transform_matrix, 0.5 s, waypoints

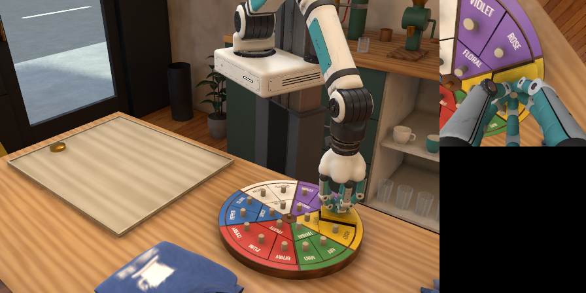R 212 613 58, 0 0 -100, -20 98 0, 7, tips 0 -11 147, 12 -4 147, 7 10 147, -6 9 147, -10 -3 147. Base. Camera 803 1179 637, -40 -79 -47, -88 47 -3
matrix: -0.980 -0.201 -0.002 0.212 -0.201 0.980 -0.003 0.613 0.003 -0.002 -1.000 0.058; gripper: 0.007; thumb: 0.000 -0.011 0.147; index: 0.012 -0.004 0.147; middle: 0.007 0.010 0.147; ring: -0.006 0.009 0.147; little: -0.010 -0.003 0.147
base: 0.000 0.000 0.000

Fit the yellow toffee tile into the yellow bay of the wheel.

matrix: -0.980 -0.191 -0.063 0.215 -0.193 0.981 0.032 0.613 0.055 0.044 -0.998 0.055; gripper: 0.000; thumb: 0.000 0.002 0.139; index: -0.006 0.004 0.135; middle: -0.003 -0.006 0.135; ring: 0.006 -0.008 0.134; little: 0.008 0.002 0.134
